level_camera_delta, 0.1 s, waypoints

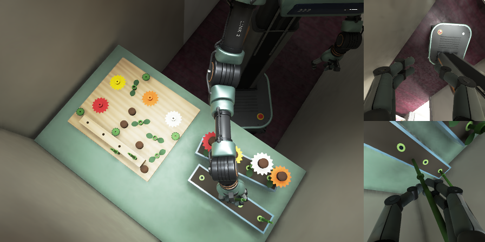R 195 974 -35, 29 87 -41, 96 -27 11, 0, tips 0 -10 145, 12 9 147, -12 3 145. L 689 1180 589, 3 100 0, -100 3 -3, 39, tips 0 29 145, 12 -28 147, -12 -28 147. Base. Camera 1168, 1 97 25, 100 -1 0

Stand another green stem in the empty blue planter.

R516501492500500500500t500505498i500493498m500501500 L500500501499500500501t500501501i500500500m500500500 B501500500
